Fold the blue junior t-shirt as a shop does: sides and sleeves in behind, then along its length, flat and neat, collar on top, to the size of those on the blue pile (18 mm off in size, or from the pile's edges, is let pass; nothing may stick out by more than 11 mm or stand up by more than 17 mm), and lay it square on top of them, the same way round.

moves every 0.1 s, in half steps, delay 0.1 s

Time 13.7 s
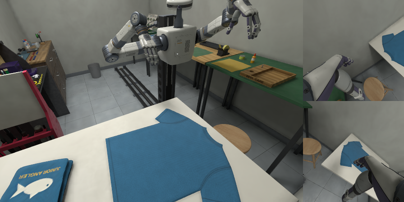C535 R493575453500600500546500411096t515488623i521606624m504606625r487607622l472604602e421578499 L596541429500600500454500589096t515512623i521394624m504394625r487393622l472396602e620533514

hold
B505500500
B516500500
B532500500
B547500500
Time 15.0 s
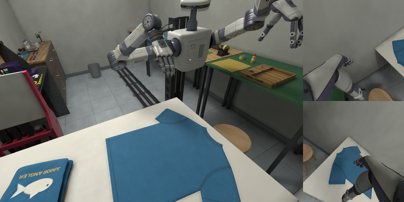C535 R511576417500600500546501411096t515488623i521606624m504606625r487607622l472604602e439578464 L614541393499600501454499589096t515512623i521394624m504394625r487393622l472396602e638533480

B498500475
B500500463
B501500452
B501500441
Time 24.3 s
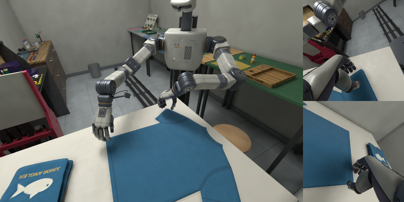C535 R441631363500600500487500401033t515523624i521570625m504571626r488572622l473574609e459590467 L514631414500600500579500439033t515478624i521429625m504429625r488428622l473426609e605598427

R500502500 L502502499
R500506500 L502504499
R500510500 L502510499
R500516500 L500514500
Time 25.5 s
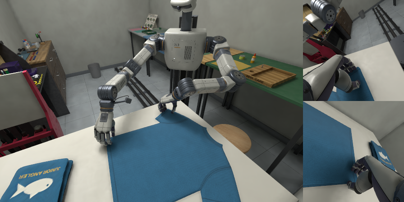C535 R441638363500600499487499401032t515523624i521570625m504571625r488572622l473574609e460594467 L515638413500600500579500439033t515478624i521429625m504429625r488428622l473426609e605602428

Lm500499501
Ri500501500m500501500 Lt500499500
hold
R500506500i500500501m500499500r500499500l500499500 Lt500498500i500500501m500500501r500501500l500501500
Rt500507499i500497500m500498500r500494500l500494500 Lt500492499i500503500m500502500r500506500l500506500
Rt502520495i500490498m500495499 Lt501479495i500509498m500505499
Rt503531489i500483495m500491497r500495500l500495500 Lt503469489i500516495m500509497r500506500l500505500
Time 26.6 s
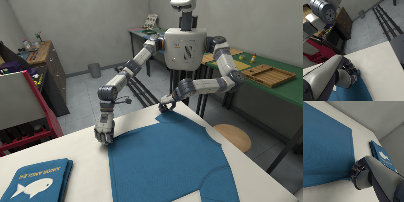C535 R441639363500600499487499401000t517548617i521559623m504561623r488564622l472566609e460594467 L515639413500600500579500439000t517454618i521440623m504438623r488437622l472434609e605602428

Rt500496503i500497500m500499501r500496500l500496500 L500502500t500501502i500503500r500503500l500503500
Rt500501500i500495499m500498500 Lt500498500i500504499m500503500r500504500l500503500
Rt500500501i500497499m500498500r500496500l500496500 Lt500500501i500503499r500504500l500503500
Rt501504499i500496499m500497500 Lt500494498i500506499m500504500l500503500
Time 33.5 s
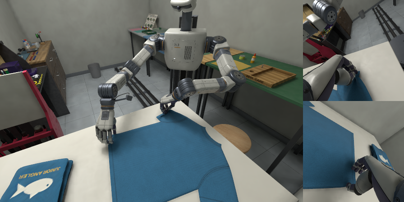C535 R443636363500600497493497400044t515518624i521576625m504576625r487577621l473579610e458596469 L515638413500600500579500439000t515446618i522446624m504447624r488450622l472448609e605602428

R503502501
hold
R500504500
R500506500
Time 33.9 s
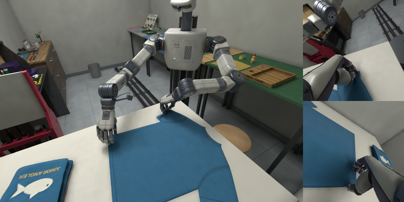C535 R444636364500600497495497400044t515518624i521576625m504576625r487577621l473579610e457596469 L515638413500600500579500439000t515446618i522446624m504447624r488450622l472448609e605602428

R500512500
R500514500
R500514500
R499510498
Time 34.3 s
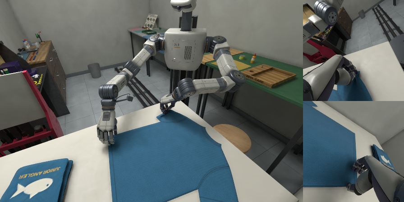C535 R444638364500600497495497400044t515518624i521576625m504576625r487577621l473579610e458597470 L515638413500600500579500439000t515446618i522446624m504447624r488450622l472448609e605602428

hold
Rm499500500
hold
hold
Rt500507500i500497500m500498500r500494500l500494500
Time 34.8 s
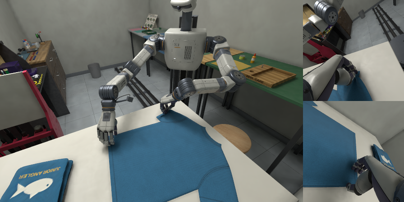C535 R444638364500600497495497400044t515517624i521576625m504576625r487577621l473579610e458597469 L515638413500600500579500439000t515446618i522446624m504447624r488450622l472448609e605602428

Rt501520497i500490499m501495499
Rt503532492i500484497m501491498
Rt502528492i500485497m500491498r500496500l500496499
Rt501513496m500493499r500494500l500494500
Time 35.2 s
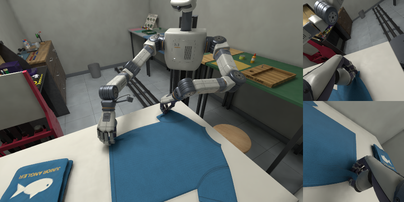C535 R444639364500600497495497400012t517540620i521565624m504570624r487571621l473573610e458597469 L515638413500600500579500439000t515446618i522446624m504447624r488450622l472448609e605602428

Rt499497502i500497500m500496500r500493500l500493500
Rt499494503i500499500m500498501r500495500
Rt499488504i500503501m500501501r500501500l500501500
Rt499483504i500508502m500505502r500505500l500505500
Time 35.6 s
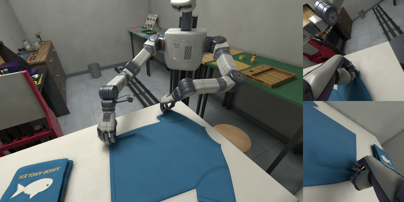C535 R444639364500600497495497400006t516542620i521561623m504564624r487564621l473566610e458597469 L515638413500600500579500439000t515446618i522446624m504447624r488450622l472448609e605602428

Rt499483504i500509502r500506500l500506500
R500504500t499485503i500508502m500506502
Rt499488502i500506501
Rt499490502
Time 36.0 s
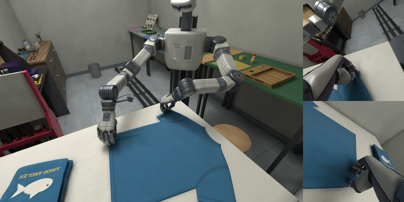C535 R444638364500600497495497400028t515527624i521570625m504570625r487570622l473572610e458597469 L515638413500600500579500439000t515446618i522446624m504447624r488450622l472448609e605602428

R500508500500498500500t500491501
Rt501503500i500497500m500499500r500494500l500495500
Rt502515497i500491498m500496499
Rt503525493i500486497m500493498
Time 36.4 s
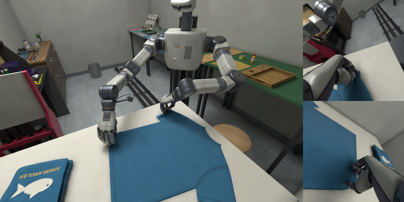C535 R444638364500600497496497400032t515524624i521570626m504570626r487568622l473570610e458597469 L515638413500600500579500439000t515446618i522446624m504447624r488450622l472448609e605602428

Rt503528490i500486496m500492497l500498500
Rt502524490i500487496m500492498r500498500l500497500
Rt501511496i500492498r500497500l500497500
Rt501512495i499490497m500495499r500497500l500496500
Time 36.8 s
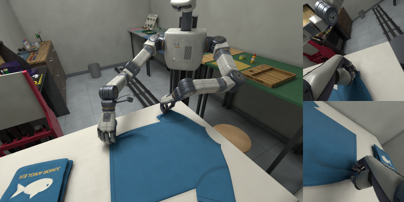C535 R444639364500600497496497400000t517547618i521560623m504562623r487564622l472566610e458598470 L515638413500600500579500439000t515446618i522446624m504447624r488450622l472448609e605602428

Rt501510496i499490497r500496500l500496500
Rt501512495i499488496m500495499
Rt501510496i500489497m500496500r500497500l500497500
Rt502520489i499483494m500493498
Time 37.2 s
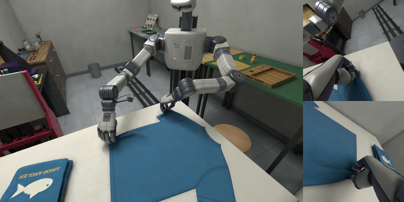C535 R444638364500600497496497400000t517547619i521560624m504559623r487559622l472561610e458598470 L515638413500600500579500439000t515446618i522446624m504447624r488450622l472448609e605602428

Rr500498500l500498500
Rt502518491r500498500l500498500
Rt502515493i500485495m500496499r500498500
Rt501511495i501487496r500498500
Rt501507498i501489497m501497500l500499500
Rt500503500i500491498m501498500l500499500
Rt499505498r500499500l500498500
R500506500t501518491i499484494m500494497r500498500
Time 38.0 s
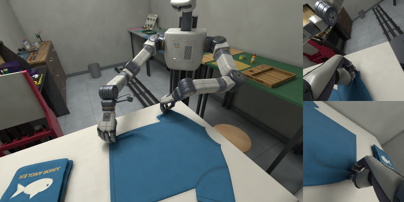C535 R444638364500600496496496400000t517546621i521560626m504557624r487555622l472557610e458598470 L515638413500600500579500439000t515446618i522446624m504447624r488450622l472448609e605602428

Rt503525486i499480491m500492496
hold
Rt502524487i499480492m500493497l500499500 L500500500
R499502503t502522488i499481492r500499500 L497500504
R497500506t501520490i498482493m500494498 L495498507
R494498510t500517491i497483493m501495498l500499500 L491496512
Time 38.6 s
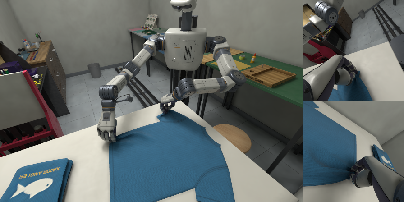C535 R444638364500600497496497400000t518547621i523560626m504555623r487553622l472555610e458598470 L515638414500600500579500439000t515446618i522446624m504447624r488450622l472448609e605602428

R492494514t500515493i498484494m501496499r500499500 L488492516500498500500
R491492517500498500500t501512495i500485495m501497499 L487490521
R492490518t500510496i500487496m500498500 L488490523500498500500
R488488520502496499500t499509496 L485488527500498500500
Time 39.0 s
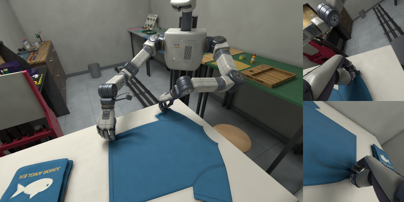C535 R443637367500600497496497400000t518547621i522560626m504555624r487552622l472555610e455600472 L513637417500600500580500439000t515446618i522446624m504447624r488450622l472448609e605602428

R489488522t499507497i498489496l501499500 L483488528
R487492526502496499500t499504499i499490497m500499500r500499500 L481488531500496500500
R488494527t499502500i499491498 L482492533
R486496528500496500500t499501500i499492498 L479496537500496500500
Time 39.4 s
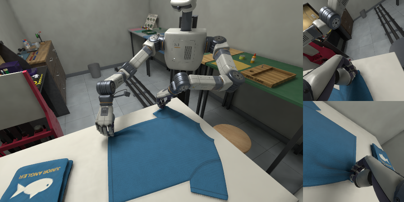C535 R441635371500600498498498400000t517546622i521560626m504555625r487552622l473554610e451601475 L510635422500600500581500441000t515446618i522446624m504447624r488450622l472448609e604602428

R484498529t499501500i499493498l500499500 L478500538
R484502532500496500500t499500500r500499500 L477500540500496500500
R484500532502496499500t499499500i500495498m501500500 L477500540
R482500533502496499500t499499500i500496499 L476500543501496502500
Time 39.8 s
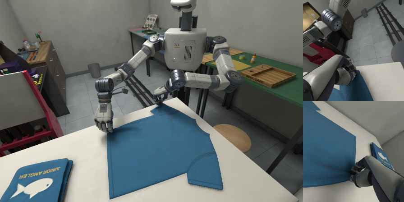C535 R438635377500600497500497400000t516543623i521557626m504555625r487551622l473553610e447604480 L506634429500600500582500443000t515446618i522446624m504447624r488450622l472448609e602603428

R484498532502496499500m500501500 L476500543
R483502535500496500500t500500501 L474500544500496500500
R483500535500496500500i500499499 L474500544500496500500
R481500536501496502500t500499500 L473500542500496500500
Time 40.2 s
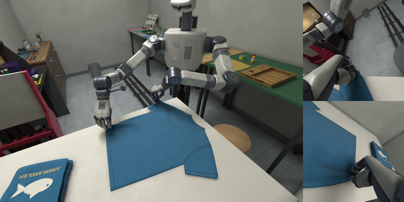C535 R435635383500600498503498400000t515541624i521556626m504556625r487550622l473553610e442607486 L501635437500600500583500444000t515446618i522446624m504447624r488450622l472448609e599604429

R483500535503496501500t500501500i500499500m500499500l500499500 L474500544500496500500e482496501
R485500534502496499500r500499500 L474500544500496500500
R482500533502496499500t500501500 L476500543500496500500
R482500533500496500500 L475500541
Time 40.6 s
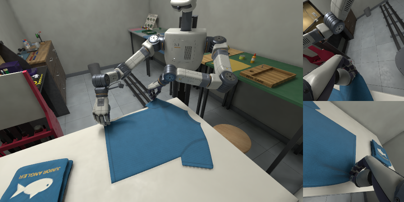C535 R431635389500600499505499400000t515541624i521555626m504555625r487550622l473552610e438609491 L496634445500600500585500447000t515446618i522446624m504447624r488450622l472448609e595603429

R482500533500496500500l500499500 L475500541500496500500m501511495
R484502532502496499500 L477500540500496500500
R485500531502496499500 L478500539i498521490
R487500530502496499500 L479500537500496500500
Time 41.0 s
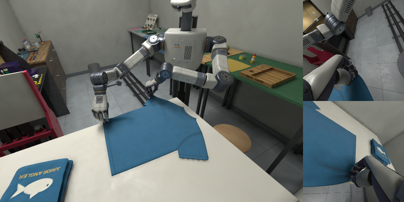C535 R428635396500600499508499400000t515541624i521555626m504555625r487549622l473551610e435610497 L492634453500600500586500449000t514446619i522446624m503447624r488450622l472448609e591604430

R486500528500496500500 L481500536
R487500526500496500500 L480500534r500501500
R487500526 L483500530500498500500t507474482i499522489
R488500523 L483500528
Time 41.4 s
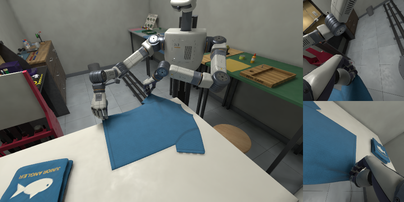C535 R425635401500600499511499401000t515540624i521555626m504555625r487549622l473551610e432611501 L488634460500600500587500450000t514447619i521446625m503447624r488450622l472448609e586604431

R488500520500498500500 L485500527500496500500
R491500517 L488500523
R493502516502498499500 L488500520
R493500513502498499500 L492500514
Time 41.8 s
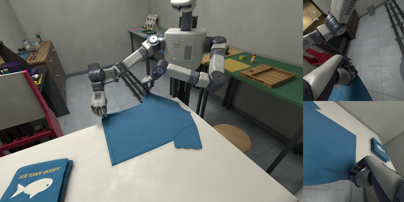C535 R424635404500600499512499401000t515540624i521555626m504555625r487549622l473551610e431611505 L485634465500600500588500452000t514447619i521446625m503447624r488450622l472448609e583604432

R496500509 L492500511
L497500506
R499500503
hold
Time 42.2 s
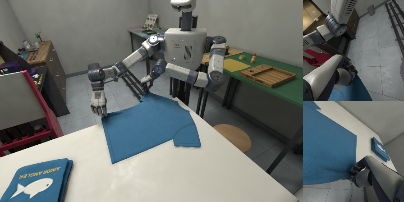C535 R423635406500600500513500401000t515540624i521555626m504555625r487549622l473551610e430611506 L484634466500600500588500452000t514447619i521446625m503447624r488450622l472448609e581604433

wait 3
R501498497 L501494497
R501496497501498502500 L502486495500504500500
R503494496 L504478491500506500500
R503492496503498501500 L506476490500508500500
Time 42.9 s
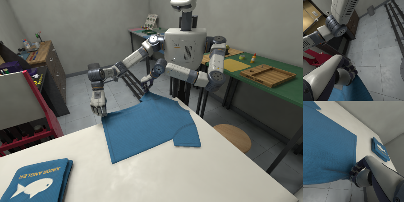C535 R423635406500600500513501401000t515540624i521555626m504555625r487549622l473551610e430611506 L485633466500600500587500450000t514447619i521446625m503447624r488450622l472448609e581604432

R503492496503498501500 L507472487500508500500
R502490495505496502500 L507470484500508500500
R502492495 L508468482500510500500
R502490492505496502500 L512468480500510500500
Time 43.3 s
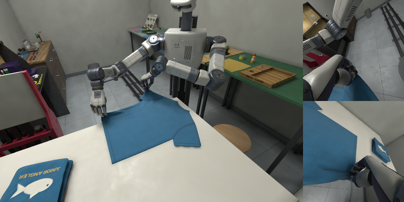C535 R423633405499600503515503401000t515541624i521555626m504555625r487549622l473551610e430609504 L486628463500600500584500446000t514447619i521446625m503447624r488450622l472448609e581601431

R505492493 L512464477500512500500
R506488490505496502500 L515464473500512500500
R506488490505496502500 L516464468500512500500
R505490488505494502500 L519466464502512499500
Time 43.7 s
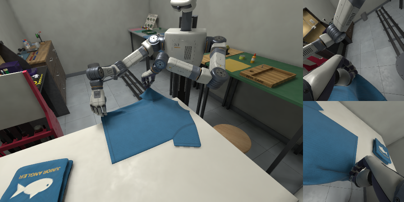C535 R424631404498600506517506402000t515541624i521555626m504555625r487549622l473551610e431607501 L488621459500600500580500440000t514447619i521446625m503447624r488450622l472448609e582598430

R505492488505494502500 L519468460502512499500
R507492487 L521468459500514500500
R507490484505496502500 L523472455500514500500
R507492484505496502500 L526474451500514500500
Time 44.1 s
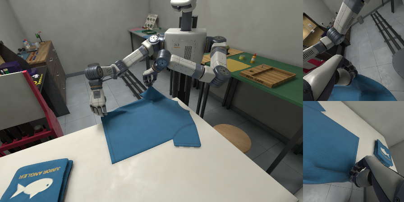C535 R425629402497600509520509402000t515541624i521555626m504555625r487549622l473551610e433605497 L492615451500600500574500433000t514447619i521446625m503447624r488450622l472448609e584595429

R509492483505494502500 L526478449500514500500
R507496484505494502500 L527482446499516498500
R508496482505494502500 L529488445499516498500
R508498482505496502500 L528492443500516500500e512482493
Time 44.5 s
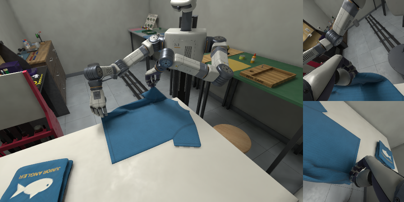C535 R426628399496599513524513404000t515541624i521555626m504555625r487549622l473551610e435602492 L497611442500600500568500426000t514447619i521446625m503447624r488450622l472448609e586592428

R508500482506496503500 L530498442500514500500
R509502483506496503500 L530502442500514500500
R509502483505494502500 L529508445499516498500
R509504483505494502500 L527512446499516498500
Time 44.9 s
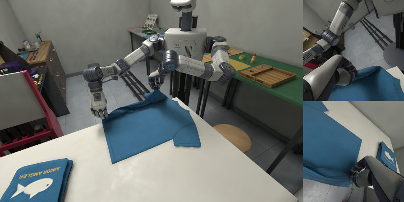C535 R428628395494598516526517405000t515541624i521555626m504555625r487549622l473551610e438599487 L503611431500600500560500420000t514447619i521446625m503447624r488450622l472448609e588590426

R508504482505494502500 L526516449500516500500
R509508483505496502500 L525520450500514500500
R507508484505496502500 L526526451500514500500
R507510484505496502500 L523528455499514498500e502490499
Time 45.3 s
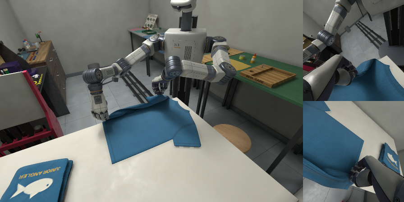C535 R429629392493598520529521407000t515541624i521555626m504555625r487549622l473551610e441596482 L507614421500600500552500415000t514446619i521446625m503447624r488450622l472448609e588589426

R506508485505496502500 L521530459499514498500e503482498
R507508487505496502500 L520532462498514501500e500482496
R506510490505494502500 L518534467500512500500e496498500
R504510491 L516534471500512500500
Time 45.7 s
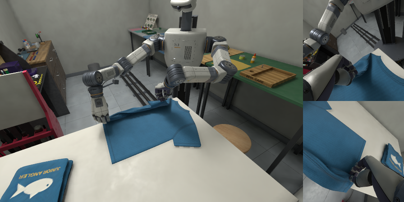C535 R431631390491597523531525408000t515541624i521555626m504555625r487549622l473551610e445593477 L511620414500600500544500410000t514446619i521446625m503447624r488450622l472448609e588587426

R504512491504496503500 L513534474500512500500
R502510492505496502500 L511534475500512500500
R505510493 L512532480499510498500
R503508494503496501500 L510530481499508498500
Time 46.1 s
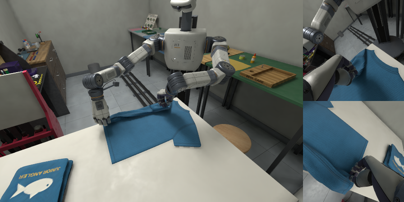C535 R431633389490596526534528410000t515541624i521555626m504555625r487549622l473551610e448591474 L514626409500600500537500407000t514446619i521446625m503447624r488450622l472448609e587588427

R503510496503498501500 L507528487498508501500
R500506496503498501500 L505526488500508500500
R501506497503498501500 L506524490500508500500
R503506496503498501500 L504520491500506500500
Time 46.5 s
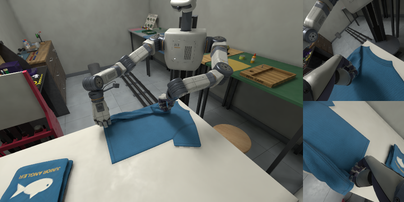C535 R431634388489596527535530411000t515541624i521555626m504555625r487549622l473551610e451588471 L515631406500600500532500405000t514446619i521446625m503448624r488450622l472448609e585590427

hold
hold
hold
R501500497497500499500 L500500500
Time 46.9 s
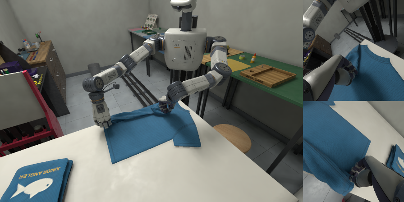C535 R432635387489595528536531412000t515541624i521555626m504555625r487549622l473551610e453587470 L516633405500600500530500405000t514446619i521446625m503448624r488450622l472448609e583590428

R502500495 L502502499500498500500
R504500491492502498500 L501504497500494500500
R505500488491502496500 L501504497500492500500
R506502485488504495500 L503502496500492500500
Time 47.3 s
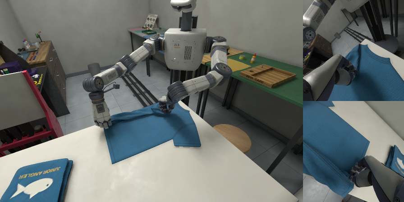C535 R432635386490596525536527411000t515541624i521555626m504555625r487549622l473551610e453587470 L516634405500600500532500405000t514446619i521446625m503448624r488450622l472448609e584590428

R505502484488504495500 L503502496500492500500
R507502484486504496500 L503504496500490500500
R506500483485504494500 L503504496500490500500
R507502484485502494500 L501504497500490500500
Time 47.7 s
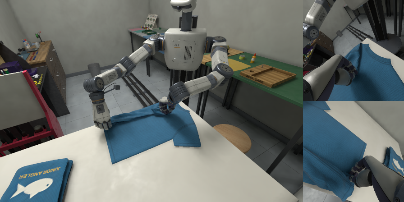C535 R434635383493598518534519408000t515540624i521555626m504555625r487549622l473551610e451591472 L516634404500600500538500407000t514446619i521446625m503447624r488450622l472448609e586591427

R506502485488502495500 L501502497500492500500
R505502488491502496500 L501502497500494500500
R504500491494502497500 L503502496500496500500t506475483
R503500494t500499500r500502500l500502500 L503502496t505483490i499516493m502506497r500498500l500498500
